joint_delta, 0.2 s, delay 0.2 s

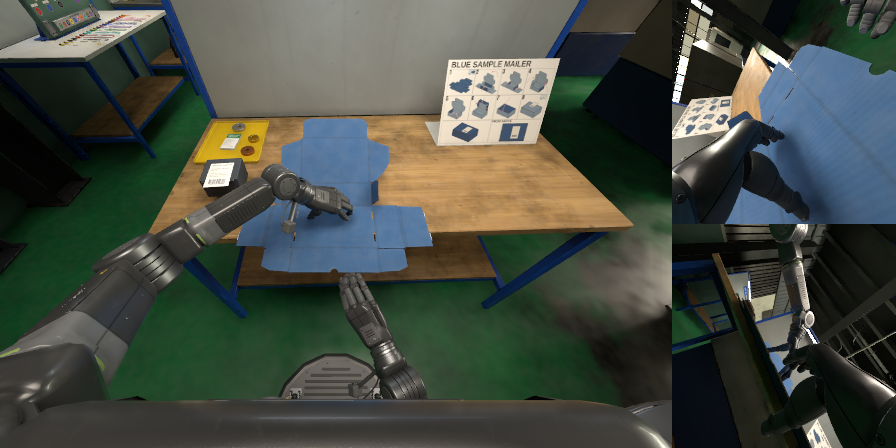R joints -35 9 -24 111 3 21 -43, 302 -52 837, 91 2 -42, 32 61 72, 87, tips 15 -4 125, 21 98 126, 4 98 126, -12 99 122, -28 99 105. L joints 55 25 -64 82 71 -54 -52, 529 22 874, 34 -1 -94, 0 100 -1, 96, tips 15 12 123, 21 -102 126, 4 -106 125, -13 -107 122, -28 -104 102. Torso joints 343. Base. Head 0 52. Camera 70 1 1428, 61 0 -79, 0 -100 0

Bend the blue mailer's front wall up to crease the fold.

R574461503302501651510501t500499500i500500500m500501500r500500500 L507466502421554470458500t500500500i500496499m500500500 B500500500
